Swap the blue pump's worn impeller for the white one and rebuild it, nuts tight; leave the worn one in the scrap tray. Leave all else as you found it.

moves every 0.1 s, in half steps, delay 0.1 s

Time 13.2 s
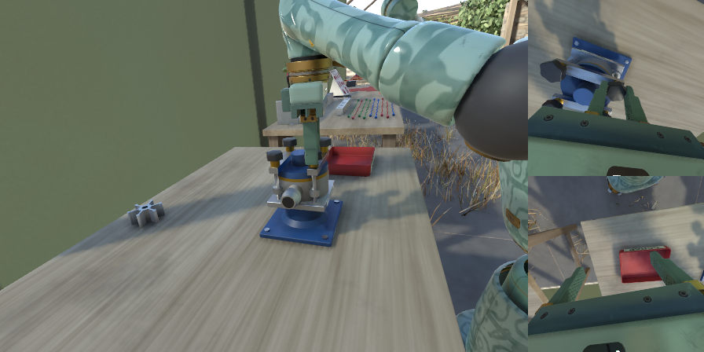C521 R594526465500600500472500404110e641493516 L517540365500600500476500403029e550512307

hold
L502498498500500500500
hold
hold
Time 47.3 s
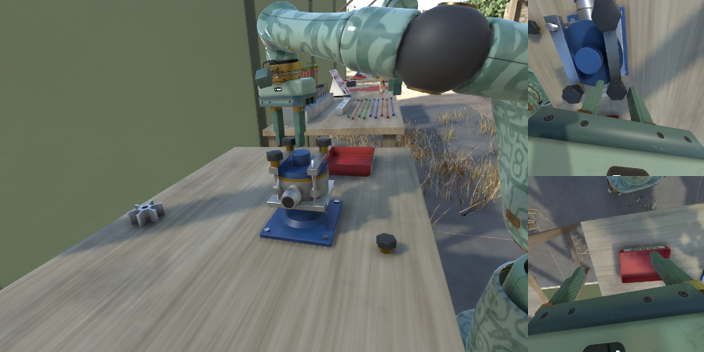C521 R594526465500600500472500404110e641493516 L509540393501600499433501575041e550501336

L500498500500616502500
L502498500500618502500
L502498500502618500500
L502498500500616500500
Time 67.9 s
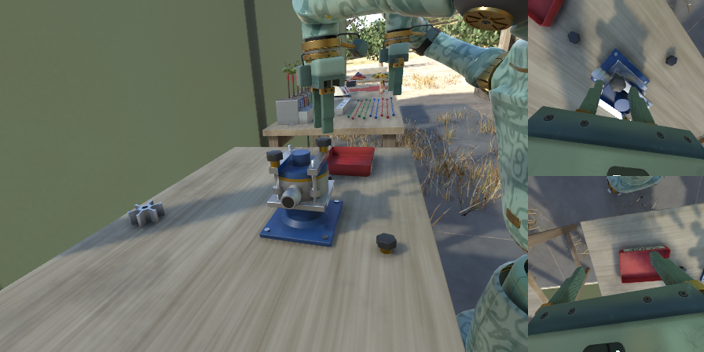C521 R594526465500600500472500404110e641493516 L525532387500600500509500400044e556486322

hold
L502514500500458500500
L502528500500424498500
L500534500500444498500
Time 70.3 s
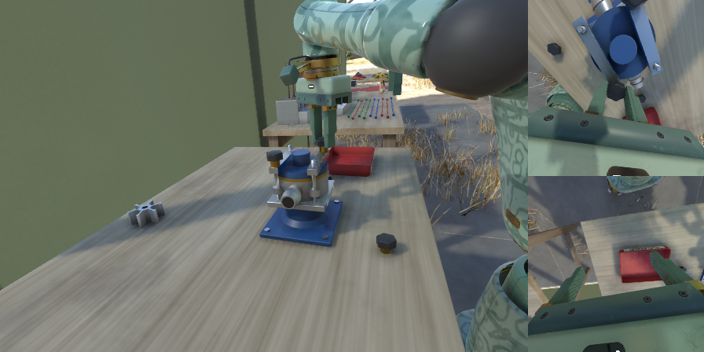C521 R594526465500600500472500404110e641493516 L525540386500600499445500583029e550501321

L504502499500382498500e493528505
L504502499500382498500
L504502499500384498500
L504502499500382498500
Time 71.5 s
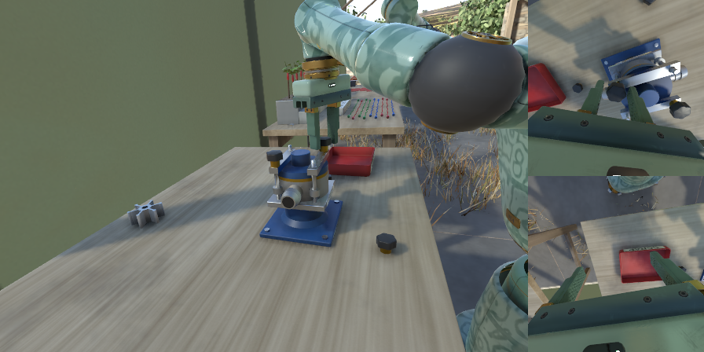C521 R594526465500600500472500404110e641493516 L526541386501600499413500451041e548509322

L502498500502616500500e503486495
L502498500502616500500
L500498500500616502500
L500498500500616502500
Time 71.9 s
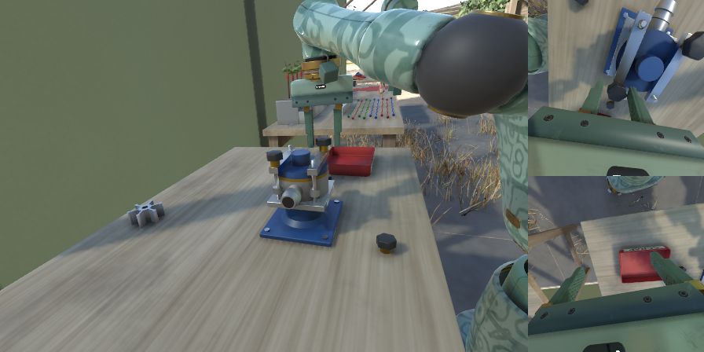C521 R594526465500600500472500404110e641493516 L526541386501600500407502538041e549504321

L502498500502618500500
L502498500502618500500
L500498498502616502500
L500498498502616502500
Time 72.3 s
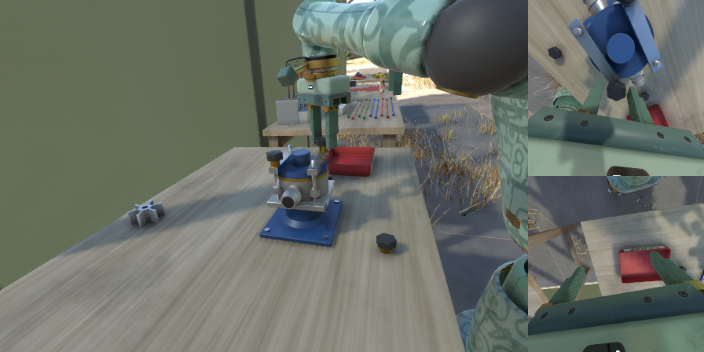C521 R594526465500600500472500404110e641493516 L526540386501600499471501596041e550500321

L502498500500616500500
L502498500500616500500
L502500500502618502500
L502500500502616502500
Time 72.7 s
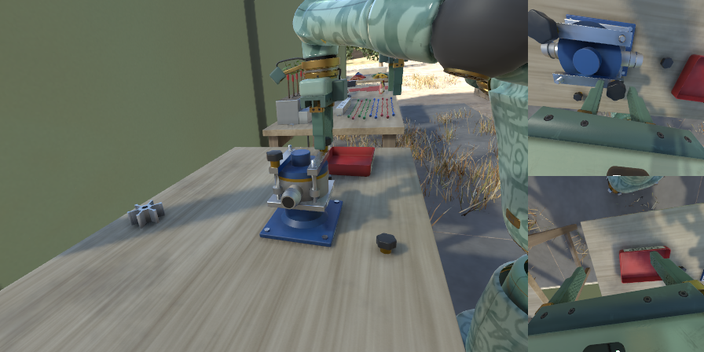C521 R594526465500600500472500404110e641493516 L526540386501600499557500582041e551496321

L500498500500616500500
L500498500500616500500
L502498500502616500500
L502498498502618500500
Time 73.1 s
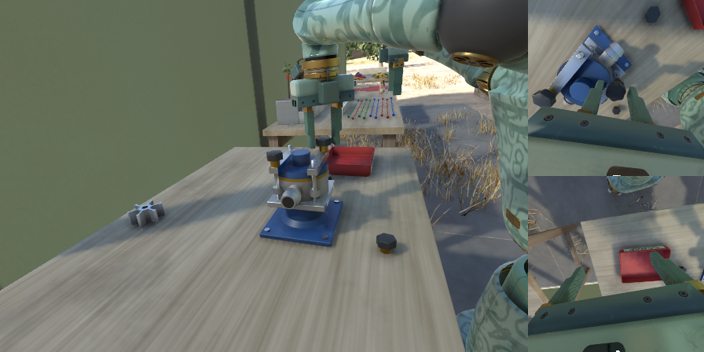C521 R594526465500600500472500404110e641493516 L526540386501600499600499507041e553493321

L500498498500616500500
L500498500500616502500
L502500500502600500460
L502498500500518500500
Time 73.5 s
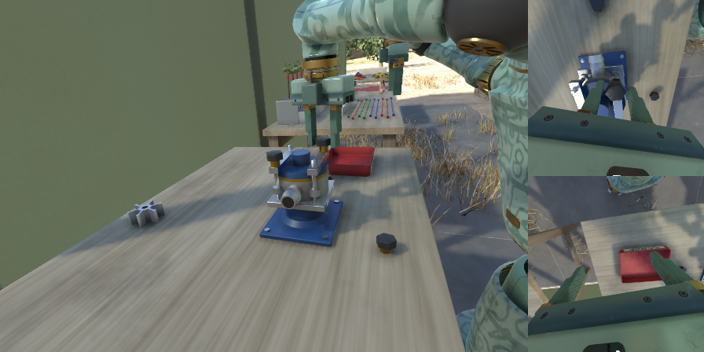C521 R594526465500600500472500404110e641493516 L525540386501600499568499427041e554491321

L502498498500430500500
L502498498500390498500e492516499
L502498498498382498500
L502498498498382498500
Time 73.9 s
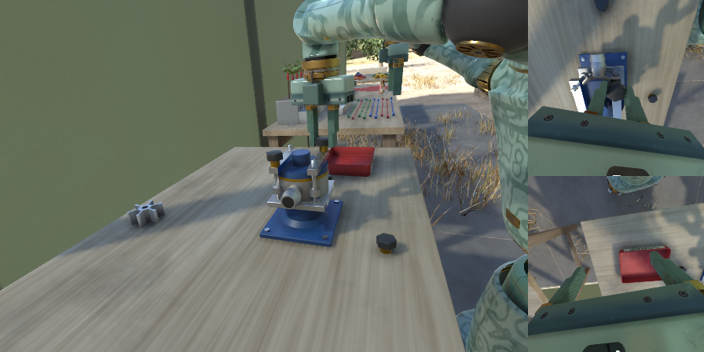C521 R594526465500600500472500404110e641493516 L525540386501600500586499449029e553492320

L502498500498382498500
L504498497500382498500
L504498497500384498500
L504498497500384498500
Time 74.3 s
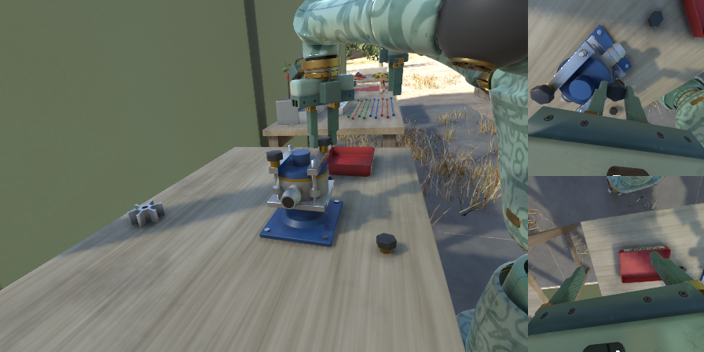C521 R594526465500600500472500404110e641493516 L525540386500600500593500536029e552495320

L504498499500382498500
L504498499499382496500
L504498499499384496500
L504498499500384498500
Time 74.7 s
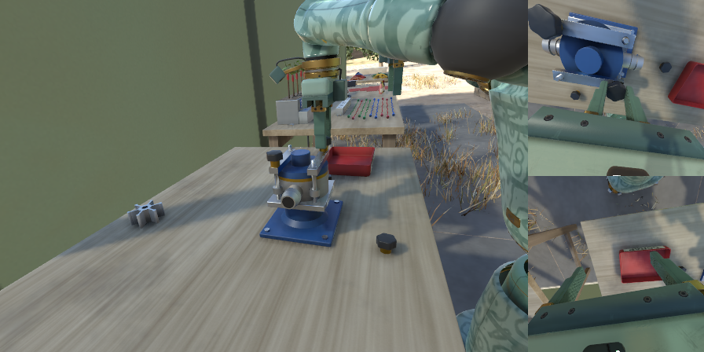C521 R594526465500600500472500404110e641493516 L525540386500600499531501595029e551497320

L504498499500382498500
L504498499500382498500e492524503
L504498499500384498500
L504498499500384498500
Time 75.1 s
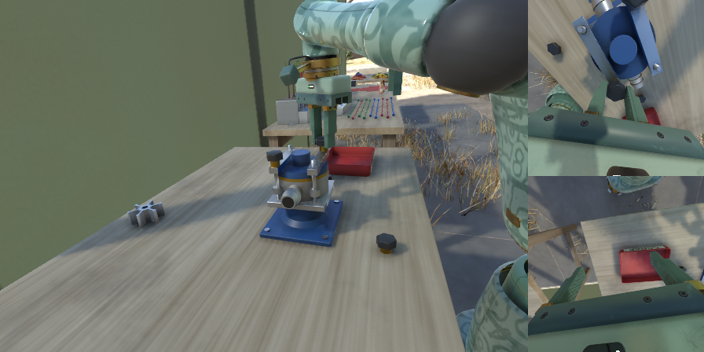C521 R594526465500600500472500404110e641493516 L525540386500600499444501583029e550501321

L504498499500382498500
L504498499500382498500
L504498499500384498500
L504498499500384498500
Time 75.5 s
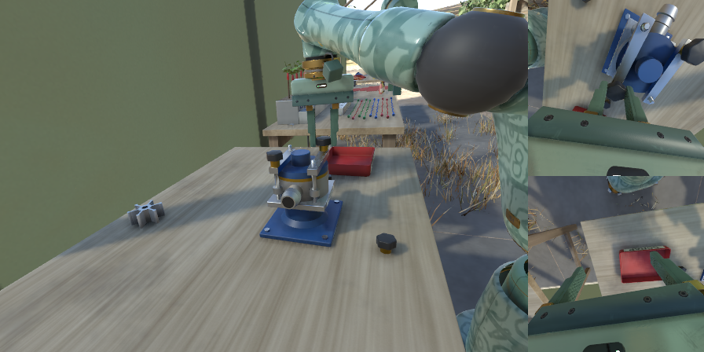C521 R594526465500600500472500404110e641493516 L525540386500600499400500509029e549505321

L504498499500384498500
L504498499500384498500
L504498499500390498500
L504500499502432498500e497520505
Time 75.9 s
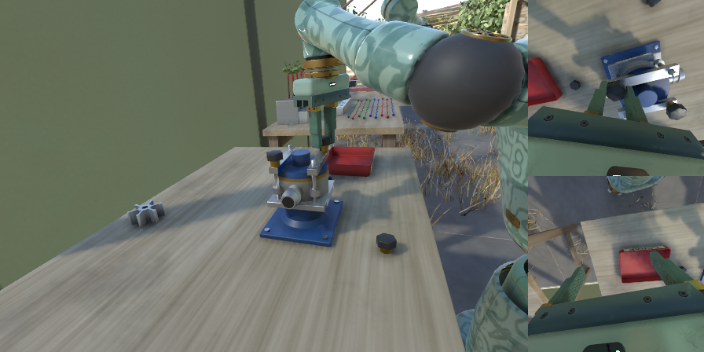C521 R594526465500600500472500404110e641493516 L525540386500600499431499428029e548509323

hold
hold
hold
L502498500500500500500
hold
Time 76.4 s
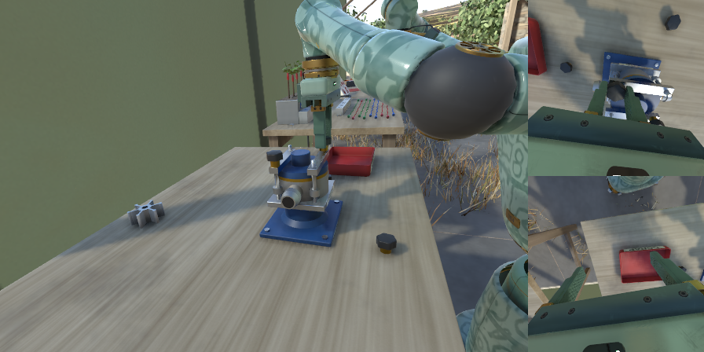C521 R594526465500600500472500404110e641493516 L525540386500600499456499410029e547511324

hold
hold
L502498500500500500500
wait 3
L502498500502552498512
L504498499502602498500
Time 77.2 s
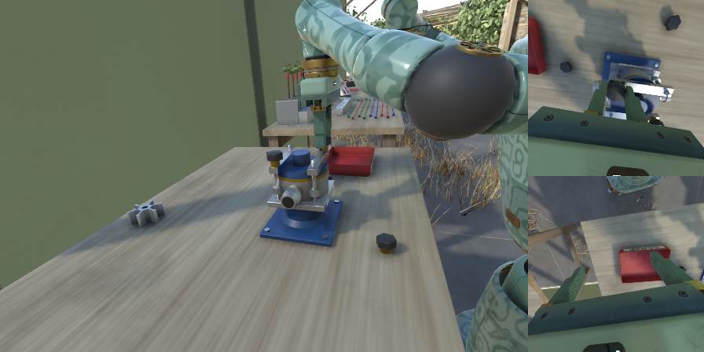C521 R594526465500600500472500404110e641493516 L525540386500600499451499413029e547511324

L502498500502616500500
L500500500502616500500
L502498498500616500500
L502498498500616502500
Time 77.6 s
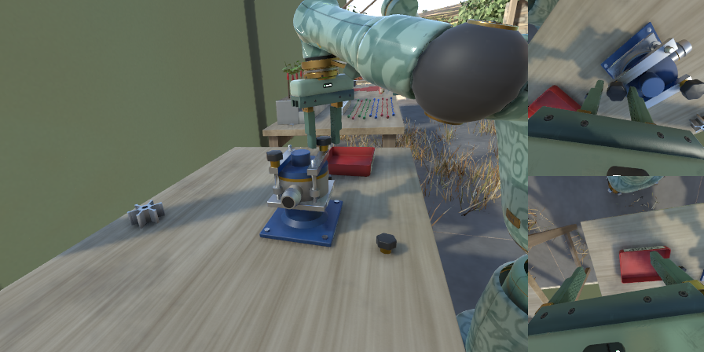C521 R594526465500600500472500404110e641493516 L526540387501600500401501483041e548507322

L502498500502616500500
L500498500502616500500
L500498500502616502500
L502498500500616502500
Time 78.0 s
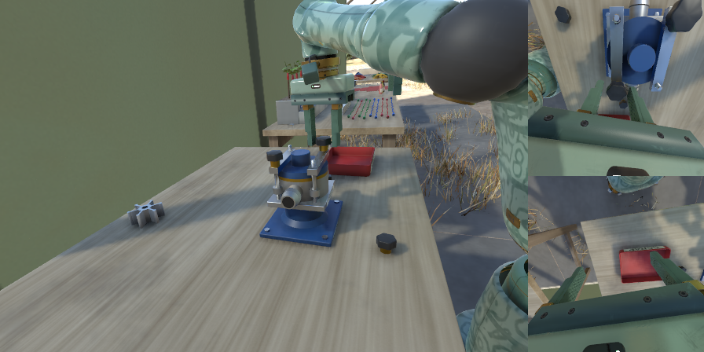C521 R594526465500600500472500404110e641493516 L525540386501600500425501566041e550502321

L502498500500616502500
L502498500502616500500
L500498500502618500500
L500498500500618502500
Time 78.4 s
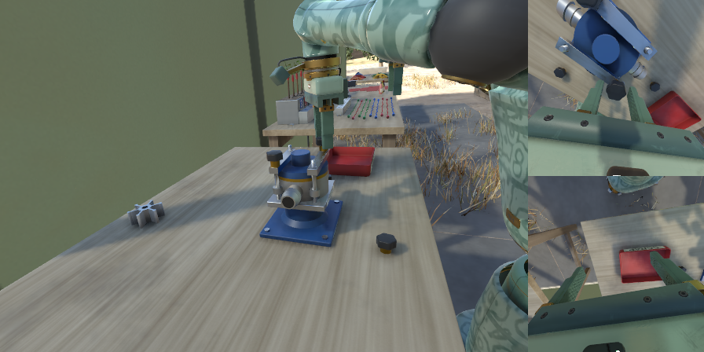C521 R594526465500600500472500404110e641493516 L526540386501600500505500600041e551498321

L502498500500616502500e502492502
L502498500502616500500
L500500498502616500500
L500500498500618500500
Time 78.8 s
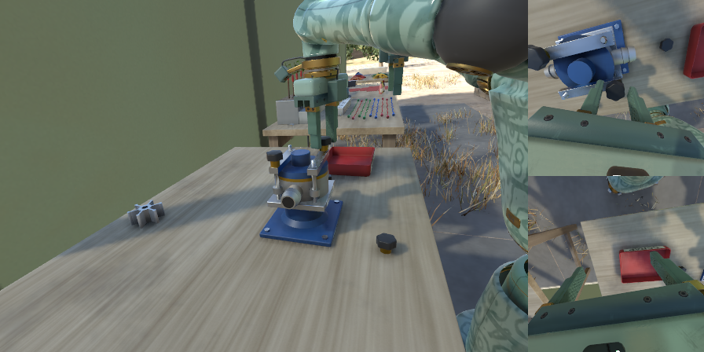C521 R594526465500600500472500404110e641493516 L526540386501600500581499559041e552495321

L502498500500616500500
L502498500502616502500
L502498500502618500500
L500498498500618500500
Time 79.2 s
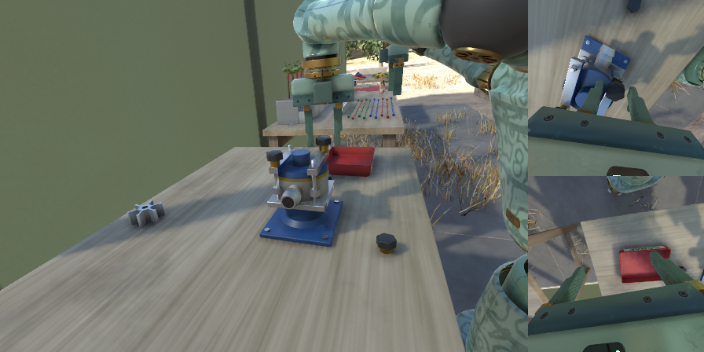C521 R594526465500600500472500404110e641493516 L526540386501600500596499473041e553493320

L500498500500616502500
L502500500502616500500
L502498500502616500500
L500498500500600500460
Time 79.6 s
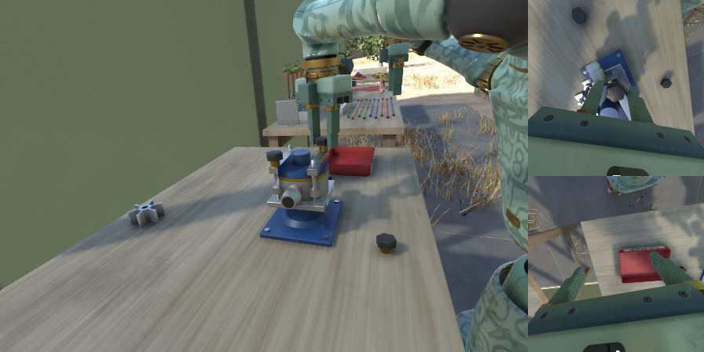C521 R594526465500600500472500404110e641493516 L526540386501600500539499408041e554490321

L500498500500518500500
L502498498500430500500
L502498498498390500500
L502498498498382500500
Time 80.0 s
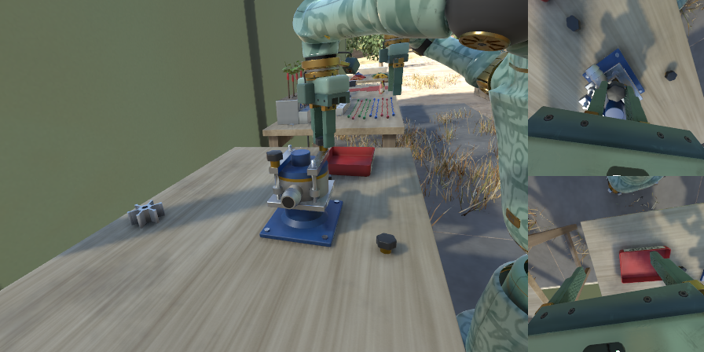C521 R594526465500600500472500404110e641493516 L525540386501600500545499411029e554490321

L502498500498382498500
L502498500498382498500
L502498498498382498500
L502498498498382498500e492516499
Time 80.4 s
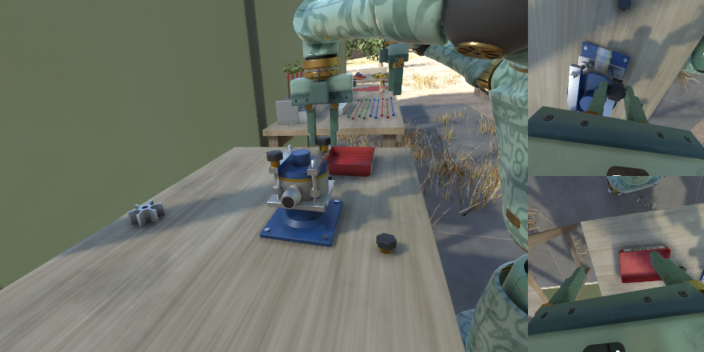C521 R594526465500600500472500404110e641493516 L525540386500600500598500481029e553492320

L502498498500384498500
L504498499500382498500
L504498499499382496500
L504498499499384496500
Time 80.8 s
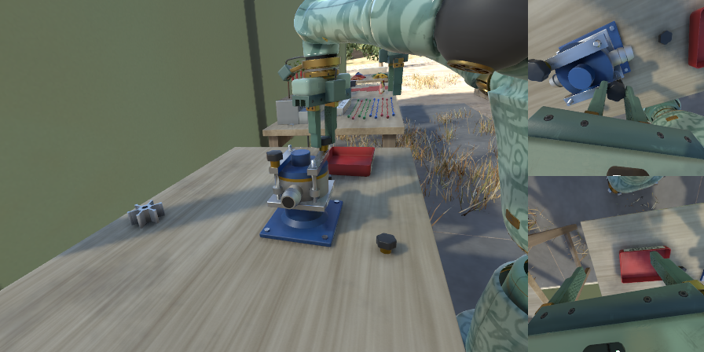C521 R594526465500600500472500404110e641493516 L525540386500600499576501565029e552495320

L504498499500384498500
L504498499500384498500
L504498499500384498500
L504498499500382498500
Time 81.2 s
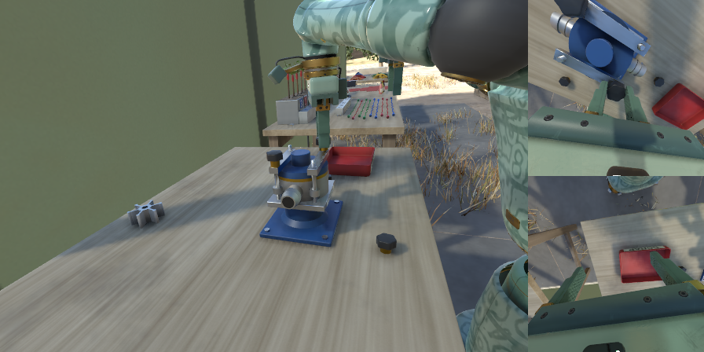C521 R594526465500600500472500404110e641493516 L525540386500600499487501599029e551498321

L504498499500382498500
L504498499500382498500
L504498499500384498500e493524505
L504498499500384498500
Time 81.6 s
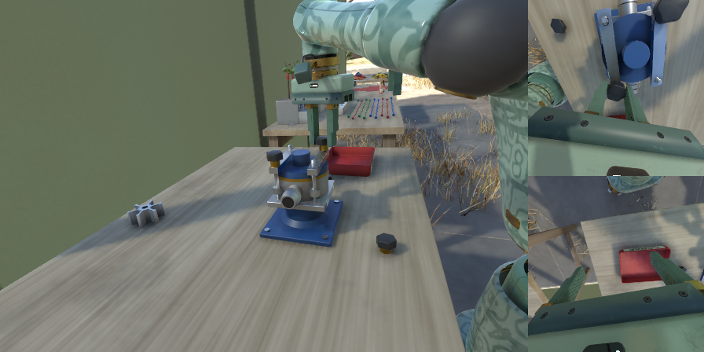C521 R594526465500600500472500404110e641493516 L525540386500600499420501560029e550500321

L504498499500384498500
L504498499500384498500
L504498499500384498500
L502498500500382498500
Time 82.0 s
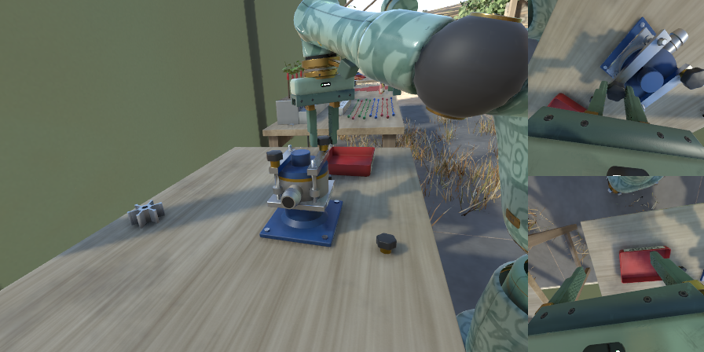C521 R594526465500600500472500404110e641493516 L525540386500600499403500476029e549505322

L502500500500382498500
L502500500500400498512
L502500500500484498500e499510504
L502500500502570500500
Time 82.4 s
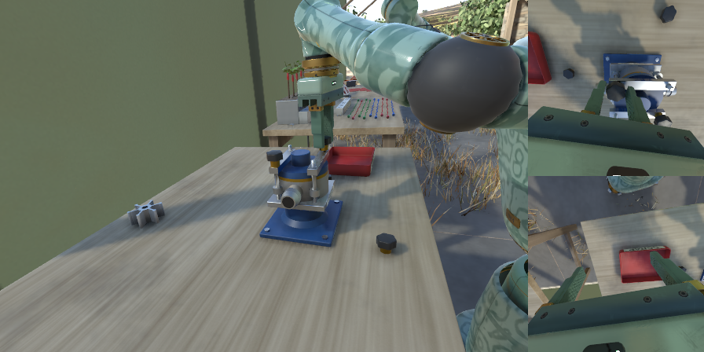C521 R594526465500600500472500404110e641493516 L525540386500600499445500417041e548509323

L502498500502610500500
L502498500500618500500
L500498500500616500500
L502498500502616500500
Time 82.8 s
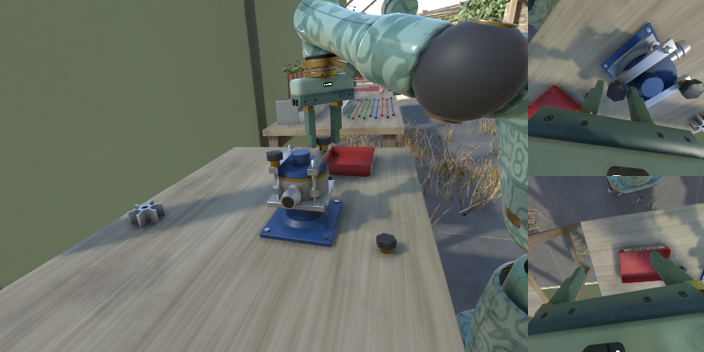C521 R594526465500600500472500404110e641493516 L526540386501600499401501483041e548506322

L502498500502616500500
L502498500502616502500
L500498500502616502500
L500498498500616500500
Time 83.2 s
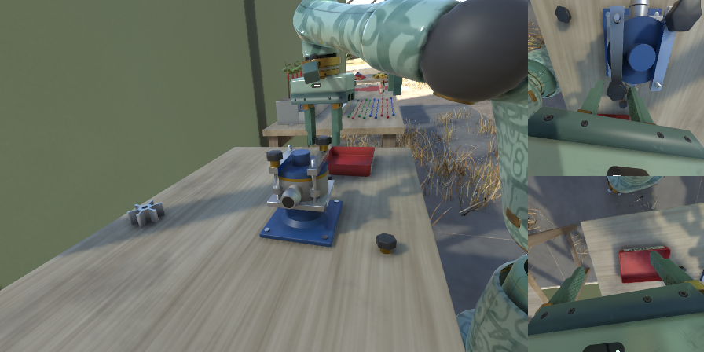C521 R594526465500600500472500404110e641493516 L526540386501600500425501566041e550502321

L502498500500616500500
L502498500502618502500
L502498500502618502500
L500498498502616500500
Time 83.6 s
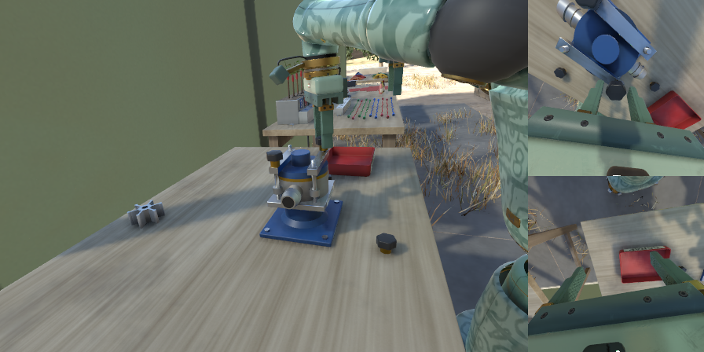C521 R594526465500600500472500404110e641493516 L526540386501600500505500600041e551498321

L500498500500616500500
L502498500500616502500
L502498500502618502500e502496498
L502498498502618500500
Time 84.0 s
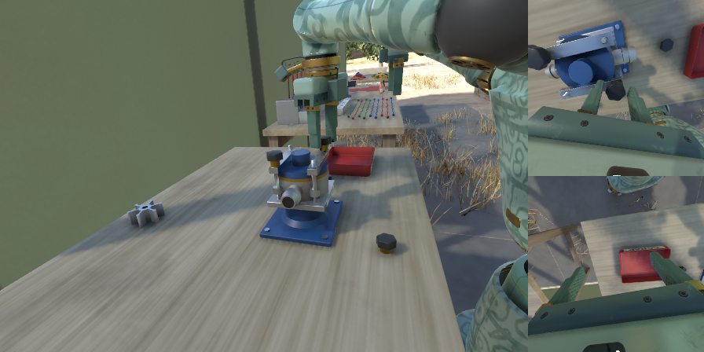C521 R594526465500600500472500404110e641493516 L526540386501600499581500559041e552494321

L500500500500616500500
L500498500500616502500
L502498500502616500500
L502498498502616500500
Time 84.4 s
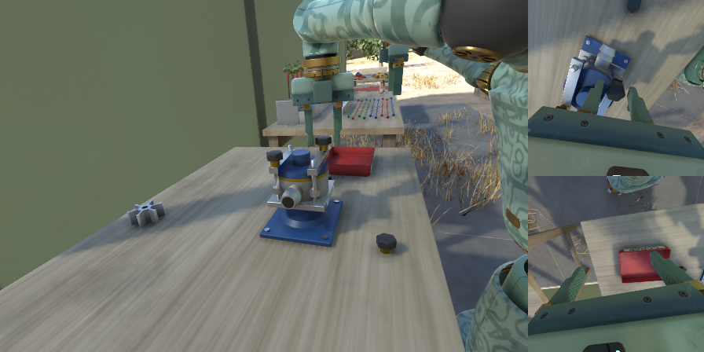C521 R594526465500600500472500404110e641493516 L526540386500600499597499474041e553492321

L500498500500618500500
L500500500500616500500
L502500500502616500500
L502498498502610500500
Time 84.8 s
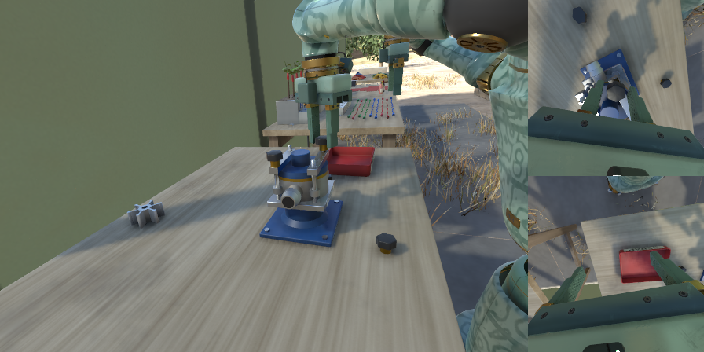C521 R594526465500600500472500404110e641493516 L525540386501600499540499408041e554490321

L500498498500568502500
L502498500500524502500
L502498500500504500500
hold
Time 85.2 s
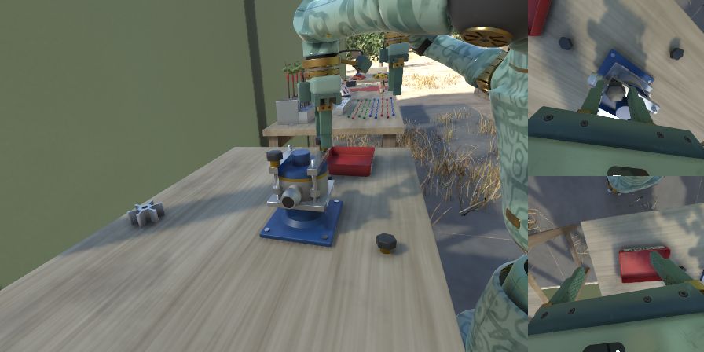C521 R594526465500600500472500404110e641493516 L526540386500600500499500400041e554489321

hold
L502500500500450500460
L502500500498400500500
L502500500498382498500
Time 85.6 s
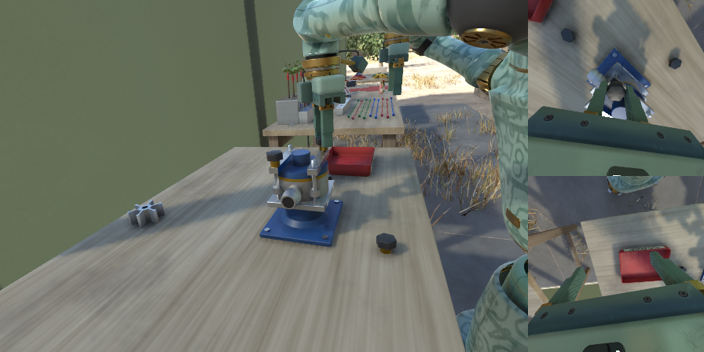C521 R594526465500600500472500404110e641493516 L525540386501600500525499403029e554490321

L502500498500382498500
L502500498500384498500
L502500498498384498500
L502500498498382498500
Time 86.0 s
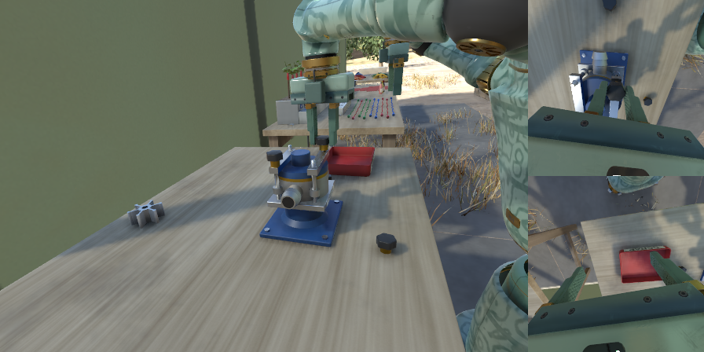C521 R594526465500600500472500404110e641493516 L525540386500600500591500459029e553491320

L502500498498382498500
Re500500500 L502500498498382498500e494516501
L504500497500382498500
L504500497500384498500
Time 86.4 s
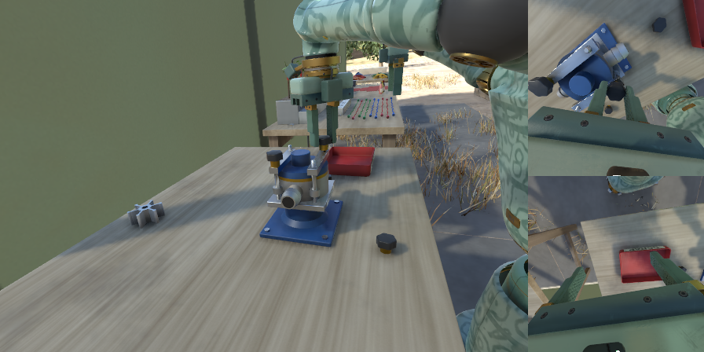C521 R594526465500600500472500404110e641493516 L525540386500600500589500546029e552494321

L504500499500384498500
L504500499500384498500
L504500499500382498500
L504500499500382498500
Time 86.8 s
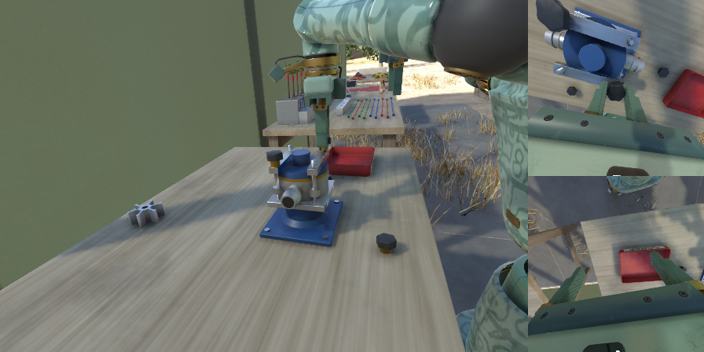C521 R594526465500600500472500404110e641493516 L525540386500600499520501598029e551496321

L504500499500384498500
L504500499500384498500
L504500499500382498500e492524503
L504500499502382498500
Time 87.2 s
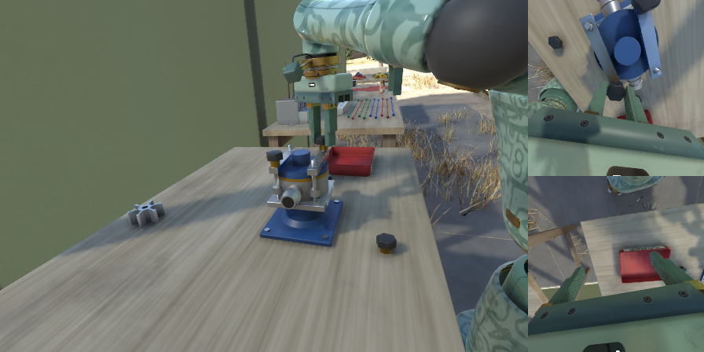C521 R594526465500600500472500404110e641493516 L525540386500600499436501577029e550499321

L504500501502384498500
L504500501500384498500
L504500501500384498500
L502500502500382498500
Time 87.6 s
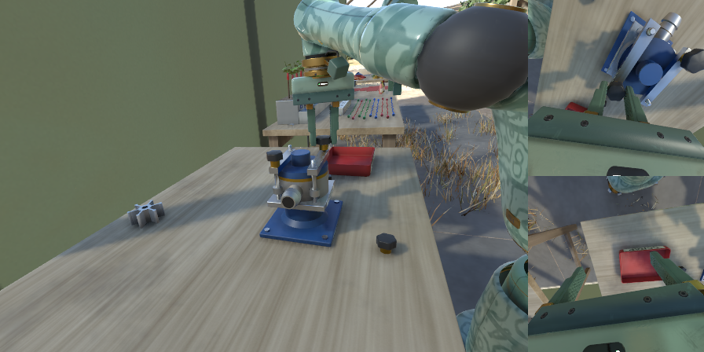C521 R594526465500600500472500404110e641493516 L525539386500600499400500498029e549504322

L502500500500382498500
L502500500500384498500
L502500500500400498512e495526509
L502500502502482498500
